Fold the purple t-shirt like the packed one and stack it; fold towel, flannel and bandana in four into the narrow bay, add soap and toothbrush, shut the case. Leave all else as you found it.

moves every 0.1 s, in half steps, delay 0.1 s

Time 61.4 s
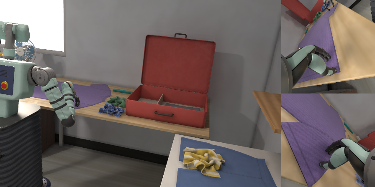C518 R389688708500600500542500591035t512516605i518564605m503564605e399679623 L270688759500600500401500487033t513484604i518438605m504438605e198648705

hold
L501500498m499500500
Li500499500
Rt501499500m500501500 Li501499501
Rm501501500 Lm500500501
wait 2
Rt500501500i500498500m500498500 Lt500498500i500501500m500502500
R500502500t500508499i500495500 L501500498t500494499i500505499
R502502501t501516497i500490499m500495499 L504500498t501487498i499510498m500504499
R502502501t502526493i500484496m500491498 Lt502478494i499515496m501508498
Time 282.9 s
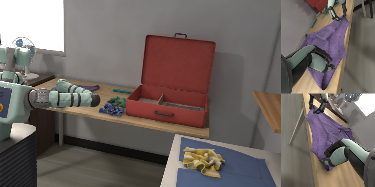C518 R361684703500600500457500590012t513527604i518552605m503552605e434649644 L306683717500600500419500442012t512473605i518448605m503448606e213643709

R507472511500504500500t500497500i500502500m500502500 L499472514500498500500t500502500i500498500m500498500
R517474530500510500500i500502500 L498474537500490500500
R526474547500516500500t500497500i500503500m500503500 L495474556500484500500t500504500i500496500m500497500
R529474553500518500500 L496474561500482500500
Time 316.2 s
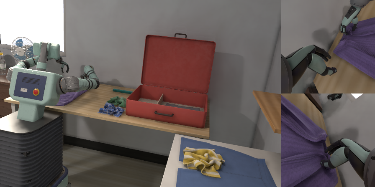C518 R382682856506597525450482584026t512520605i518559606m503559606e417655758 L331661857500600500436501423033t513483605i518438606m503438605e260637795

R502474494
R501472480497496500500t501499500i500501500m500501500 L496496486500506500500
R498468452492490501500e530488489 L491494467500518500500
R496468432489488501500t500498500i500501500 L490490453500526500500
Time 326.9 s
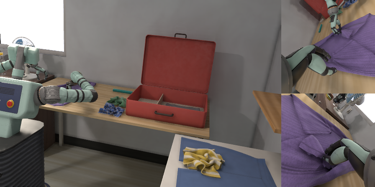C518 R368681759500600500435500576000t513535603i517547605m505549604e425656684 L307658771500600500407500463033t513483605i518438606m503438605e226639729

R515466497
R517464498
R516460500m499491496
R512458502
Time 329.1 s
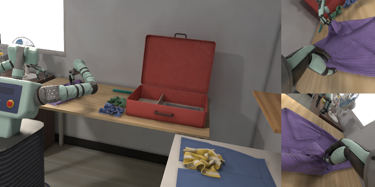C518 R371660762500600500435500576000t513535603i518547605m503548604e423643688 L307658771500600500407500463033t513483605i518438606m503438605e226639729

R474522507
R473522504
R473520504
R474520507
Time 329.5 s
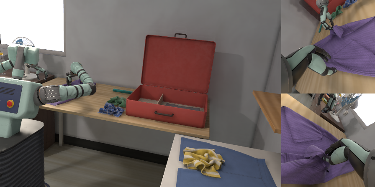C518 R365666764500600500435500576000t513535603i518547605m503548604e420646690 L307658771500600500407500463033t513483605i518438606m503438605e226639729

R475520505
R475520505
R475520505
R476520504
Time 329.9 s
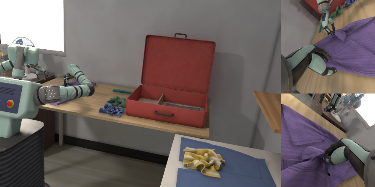C518 R359671766500600500435500576000t513535603i518547605m503548604e416649693 L307658771500600500407500463033t513483605i518438606m503438605e226639729

R478520505
R476520506
R475520505
R475520505
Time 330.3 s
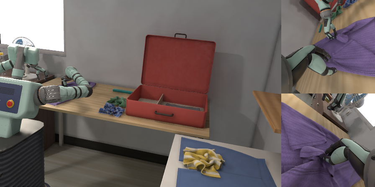C518 R354676768500600500435500576000t513535603i518547605m503548604e413652695 L307658771500600500407500463033t513483605i518438606m503438605e226639729

R476520506
R478520505
R476520504
R478518505
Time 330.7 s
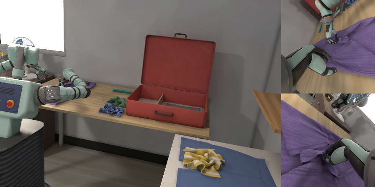C518 R348682769500600500435500576000t513535603i518547605m503548604e409654697 L307658771500600500407500463033t513483605i518438606m503438605e226639729

R486508501
hold
R500496497
hold
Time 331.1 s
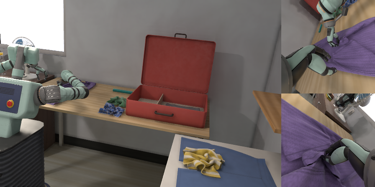C518 R345684770500600500435500576000t513535603i518547605m503548604e406656698 L307658771500600500407500463033t513483605i518438606m503438605e226639729

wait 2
R503496497
R513486487
R526474478
R533468476
R533468476
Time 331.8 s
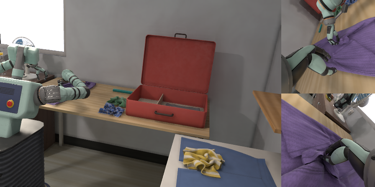C518 R348682768500600500435500576000t513535603i518547605m503548604e410655696 L306658772500600500407500463033t513483605i518438606m503438605e226639729

R532470477
R530470476
R530470476
R532470477
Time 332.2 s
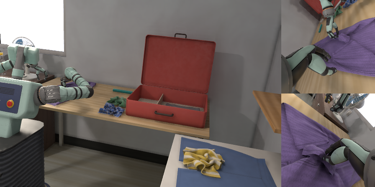C518 R355676763500600501435499576000t513535603i518547605m503548604e416652692 L307658771500600500407500463033t513483605i518438606m503438605e226639729

R534474474
R536478473
R536480473
R537480474
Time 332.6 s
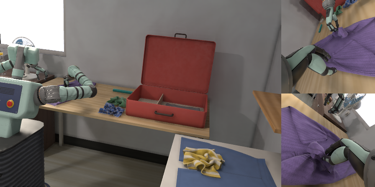C518 R363671758500600501435499576000t513535603i518547605m503548604e423649687 L307658771500600500407500463033t513483605i518438606m503438605e226639729

R537480474
R536480473
R537480471
R537484474
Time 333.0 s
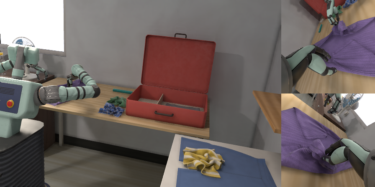C518 R371667753500600501435499576000t513535603i518547605m503548604e429647681 L307658771500600500407500463033t513483605i518438606m503438605e226640729

R535500480
R534516484
R534524487
R534526487
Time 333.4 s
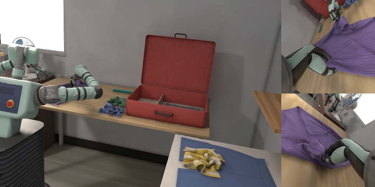C518 R379667748500600500435499576000t513535603i518547605m503548604e435646674 L307658771500600500407500463033t513483605i518438606m503438605e226640729

R534526487
R534524487
R534524487
R531524487
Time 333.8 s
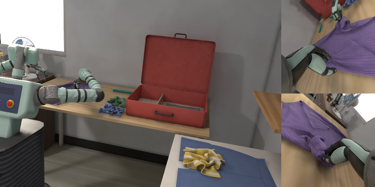C518 R387674746500600500435500576000t513535603i518547605m503548604e438649668 L307658771500600500407500463033t513483605i518438606m503438605e226640729

R518514491
hold
R500496497
hold
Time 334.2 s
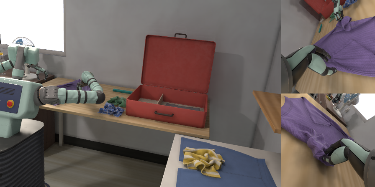C518 R391677744500600500435500576000t513535603i518547605m503548604e440651664 L307658771500600500407500463033t513483605i518438606m503438605e226640729

hold
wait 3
R489488501
R476480504
R472478503
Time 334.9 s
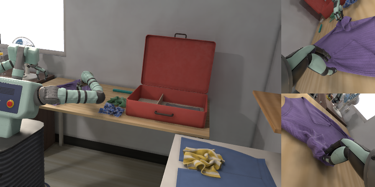C518 R390676745500600500435500576000t513535603i518547605m503548604e439650665 L307658771500600500407500463033t513483605i518438606m503438605e226640729

R472478503
R473478504
R473476504
R472476503
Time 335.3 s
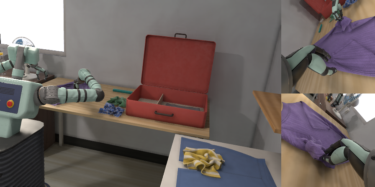C518 R384672746500600500435500576000t513535603i518547605m503548604e437649669 L307658771500600500407500463033t513483605i518438606m503438605e226639729

R472478503
R473478504
R473480504e482502524
R472494503
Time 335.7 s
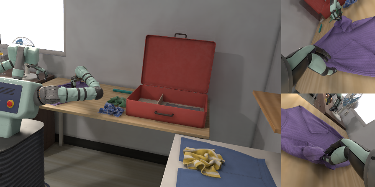C518 R378668747500600500435500576000t513535603i518547605m503548604e435646674 L307658771500600500407500463033t513483605i518438606m503438605e226639729

R473508504
R472514505
R472514505
R472516505
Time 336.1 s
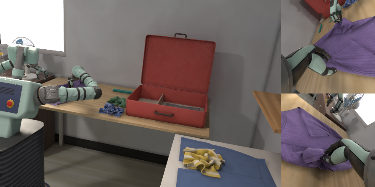C518 R372669748500600500435500576000t513535603i518547605m503548604e432648677 L307658771500600500407500463033t513483605i518438606m503438605e226639729

R473516504
R473516504
R473514504
R472516505
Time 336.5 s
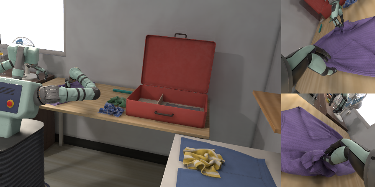C518 R366673750500600500435500576000t513535603i518547605m503548604e429651681 L307658771500600500407500463033t513483605i518438606m503438605e226639729

R475518505
R475520505
R475518505
R475518505
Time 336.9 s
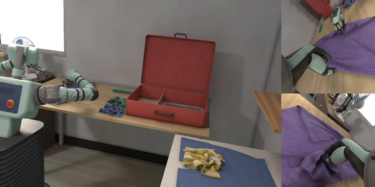C518 R360678752500600500435500576000t513535603i518547605m503548604e425653684 L307658771500600500407500463033t513483605i518438606m503438605e226639729

R475518505
R475518505
R475518505
R486510501
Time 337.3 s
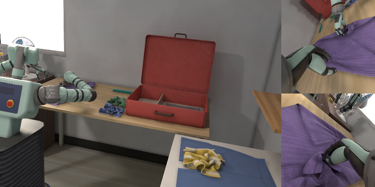C518 R355683753500600500435500576000t513535603i518547605m503548604e422656687 L307658771500600500407500463033t513483605i518438606m503438605e226639729

hold
R500496497
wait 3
Rt503521490i499485493m501492497
Rt501510496i499493497m501496499
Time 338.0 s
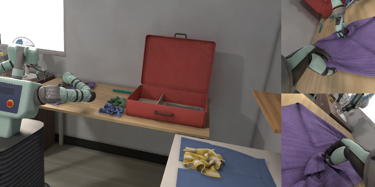C518 R353684754500600500435500576000t513535603i518547605m503548604e420657687 L307658771500600500407500463033t513483605i518438606m503438605e226639729

Rt500497500i499502500m501501500
Rt499494501i499504501m501502500
Rt500493501i499505501
R501496498t500494501
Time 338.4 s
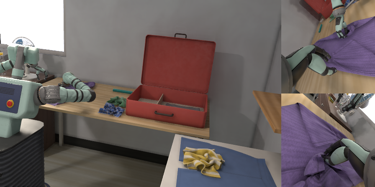C518 R353684754500600500435500576004t513532603i518548605m503549605e420657687 L307658771500600500407500463033t513483605i518438606m503438605e226639729

Rt500493501i500504500m500503500
Rt500494501i500502500
R500496497t500497500
hold
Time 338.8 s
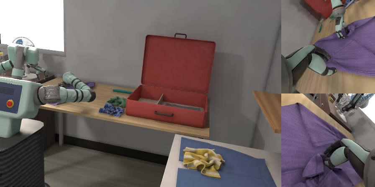C518 R353684754500600500435500576015t512525605i518553605m504552605e420657687 L307658771500600500407500463033t513483605i518438606m503438605e226639729

Rt500497500i500502500m500503500
Rt500498500
Rt500499500i500502500
hold
Rt501497500i500503500m500503500
hold
Rm500502500
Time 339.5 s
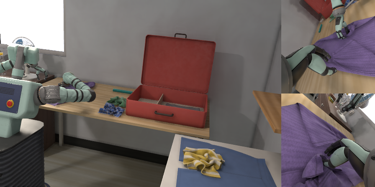C518 R353684754500600500435500576022t513522604i518556606m504557605e420657688 L307658771500600500407500463033t513483605i518438606m503438605e226639729

R500496497t500498500
R503488497t500498500i500501500m500501500
R504478495t500498500i500501500
R504474495i500501500m500501500
R504472495i500502500m500501500
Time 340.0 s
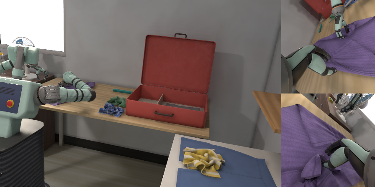C518 R353682754500600500435500576027t513519604i518558606m504559605e421656688 L307658771500600500407500463033t513483605i518438606m503438605e226639729

R504472495m500501500
R505472494
R516470490
R527468483
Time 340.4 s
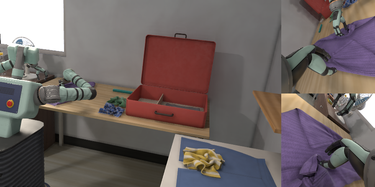C518 R354677753500600500435500576029t513518604i518560606m504560605e422652688 L307658771500600500407500463033t513483605i518438606m503438605e226639729

R534466481
R535466480
R536466478
R536466478
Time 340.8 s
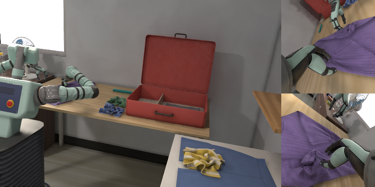C518 R361670750500600500435500576029t513518604i518560606m503560605e427648683 L307658771500600500407500463033t513483605i518438606m503438605e226639729

R537466481
R535466482
R524476486
R509490492
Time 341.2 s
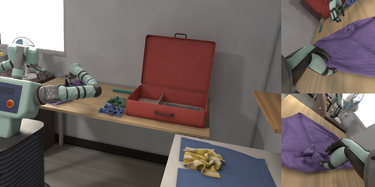C518 R369663746500600501435499576029t513518604i518560606m503560605e432644678 L307658771500600500407500463033t513483605i518438606m503438605e226639729

hold
hold
hold
R491504498500516500500
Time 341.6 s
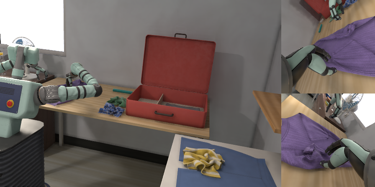C518 R370662745500600500435500576029t513518604i518560606m503560605e433643677 L307658771500600500407500463033t513483605i518438606m503438605e226639729

R481512497500530500500
R478516498500534500500
R480516499500536500500
R480514499501536498500
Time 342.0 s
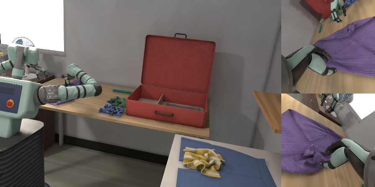C518 R367665745500600500453500588029t513518604i518560606m503560605e432642678 L307658771500600500407500463033t513483605i518438606m503438605e226639729

R478514498501536498500t500501500i500499500
R478514498502536501500e481506523
R480516499502534501500
R480516499500534500500
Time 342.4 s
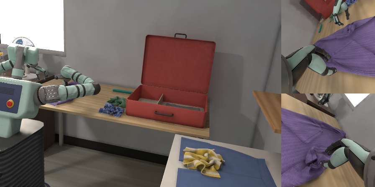C518 R362670745500600500479500598028t513519604i518559606m504560605e429641682 L307658771500600500407500463033t513483605i518438606m503438605e226639729

R478514498500536500500m500499500
R478514498500536500500
R480518499500532500500
R488526498500520500500
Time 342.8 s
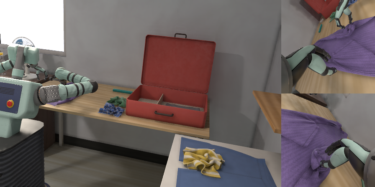C518 R358674745500600500506500600027t513519604i518559606m504559605e424640687 L307658771500600500407500463033t513483605i518438606m503438605e226639729

R497536497
R500540497
R500538497
R500522497
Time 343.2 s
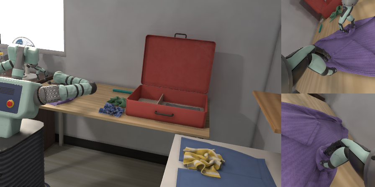C518 R357682746500600500512500599027t513519604i518559606m504559605e421643689 L307658771500600500407500463033t513483605i518438606m503438605e226639729

hold
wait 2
Rt500503500i500497500m500499500
Rt501512497i500491498m500496499
Rt502520494i499486496m500493498
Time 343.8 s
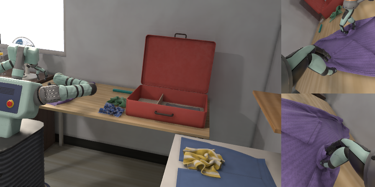C518 R357684745500600500511500599026t513520604i518559606m504559605e422645689 L307658771500600500407500463033t513483605i518438606m503438605e226639729

Rt502519494i499487496m500493498
Rt501517494i500489496m500493498
Rt501510497i500493498
Rt501514494i500489496m500495499
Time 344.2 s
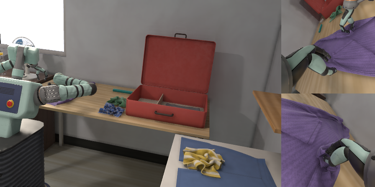C518 R357684745500600500511500599001t514536600i517548603m504551603e422645689 L307658771500600500407500463033t513483605i518438606m503438605e226639729

Rt501512495m500496499
Rt502515493i499486495m500495499
Rt502514494i499487495m500495499
Rt502516492i499485494m500494499
Rt502518491i499484493m501494498
Rm501494498
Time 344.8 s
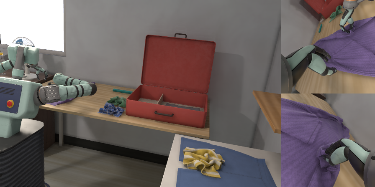C518 R357684745500600500511500599000t514538601i519547604m503547603e422645689 L307658771500600500407500463033t513483605i518438606m503438605e226639729

Rt503518491i497485493
Ri498484493m500494498
hold
Rt505519490i501483492m500493497
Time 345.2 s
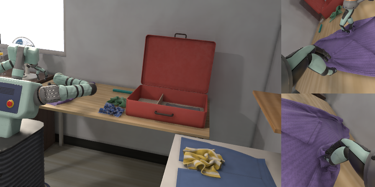C518 R357684745500600500511500599000t511538601i516546604m504546603e422645689 L307658771500600500407500463033t513483605i518438606m503438605e226639729

Rt505520490i501483492
hold
Ri500482492
hold
hold
Rt504521489i499482491m501492497
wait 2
Rm501492496
R503490497
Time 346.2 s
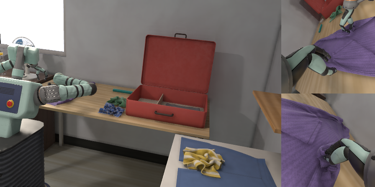C518 R357684745500600500511500599000t512538602i517545605m503545604e422645689 L307658771500600500407500463033t513483605i518438606m503438605e226639729

R507474495
R512460495
R514456496
R512456495
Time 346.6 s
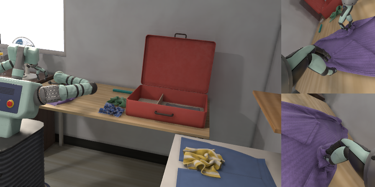C518 R358680745500600500511500599000t512538602i517545605m504545604e423642688 L307658771500600500407500463033t513483605i518438606m503438605e226639729

R512456495
R512456495
R514456496
R518456494500502500500
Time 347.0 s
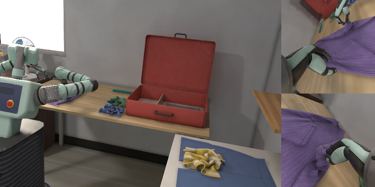C518 R361671744500600500511500599000t512538602i517545605m504545604e425636686 L307658771500600500407500463033t513483605i518438606m503438605e226639729

R529458490
R537460487500504500500
R541460488
R541460488500504500500
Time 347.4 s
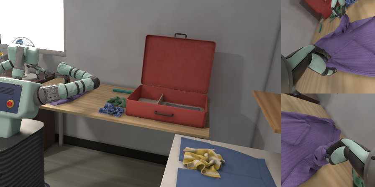C518 R367662743500600500513500599000t512538602i517545605m504545604e428631682 L307658771500600500407500463033t513483605i518438606m503438605e226639729

R541460488
R540460489500504500500
R540462489
R533466488498502499500
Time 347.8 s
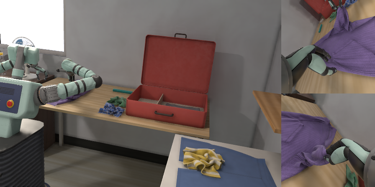C518 R376654741500600500516500599000t512538602i517545605m504545604e433627675 L307658771500600500407500463033t513483605i518438606m503438605e226639729

R518480491498502499500
hold
hold
R498498499
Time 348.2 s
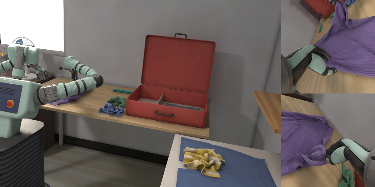C518 R381649739500600500517500599000t512538602i517545605m504545604e435624672 L307658771500600500407500463033t513483605i518438606m503438605e226639729

hold
hold
R498498499
hold
hold
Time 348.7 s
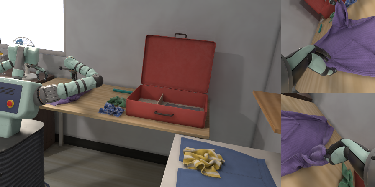C518 R381650740500600500517500599000t512538602i517545605m504545604e434624672 L307658771500600500407500463033t513483605i518438606m503438605e226639729

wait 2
R515496492502502501500 L514504486500502500500
R531496487502504501500 L530510476500504500500
R540498486500506500500 L537510471500506500500
R540496486500506500500 L537510471500506500500m500501500
